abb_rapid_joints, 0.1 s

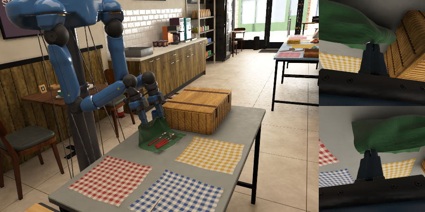R joints -28 -2 119 -8 -102 26, 432 -61 937, 29 0 -96, 0 100 0, 1. L joints -23 -2 116 -7 -98 21, 450 88 922, 29 0 -96, 0 100 0, 2. Torso joints 740. Base. Camera 1115 -1030 1451, -49 80 -34, 87 49 -7
T_ROB_R: MoveAbsJ [-28.4,-1.8,118.6,-8.3,-101.8,25.8], vmax, fine, tool0;
T_ROB_R: g_MoveTo 1.1;
T_ROB_L: MoveAbsJ [-22.9,-2.0,116.0,-6.7,-98.2,20.9], vmax, fine, tool0;
T_ROB_L: g_MoveTo 2.0;
Set_torso [739.9];
Set_base [0.0,0.0,0.0];

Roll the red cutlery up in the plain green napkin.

T_ROB_R: MoveAbsJ [-30.0,-4.6,119.8,-8.6,-100.5,27.6], vmax, fine, tool0;
T_ROB_R: g_MoveTo 0.0;
T_ROB_L: MoveAbsJ [-24.1,-5.0,117.5,-7.2,-96.3,22.1], vmax, fine, tool0;
T_ROB_L: g_MoveTo 3.4;
Set_base [0.0,-0.2,0.0];
